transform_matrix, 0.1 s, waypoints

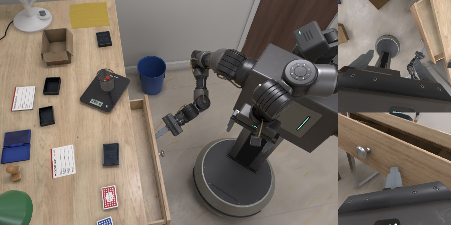R 323 -436 39, 93 -33 -18, -21 -85 49, 0. L 378 -68 525, 0 0 -100, 0 -100 0, 110. Camera 861 -81 1276, -47 -26 -84, -56 83 5
right matrix: 0.315 -0.213 0.925 0.323 0.411 -0.848 -0.335 -0.436 0.855 0.486 -0.179 0.039; gripper: 0.000
left matrix: 1.000 0.001 0.002 0.378 0.001 -1.000 -0.002 -0.068 0.002 0.002 -1.000 0.525; gripper: 0.110

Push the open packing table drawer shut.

right matrix: 0.310 -0.209 0.927 0.364 0.414 -0.848 -0.330 -0.478 0.856 0.486 -0.177 0.039
left matrix: 1.000 0.001 0.000 0.381 0.001 -1.000 0.000 -0.070 0.000 0.000 -1.000 0.524
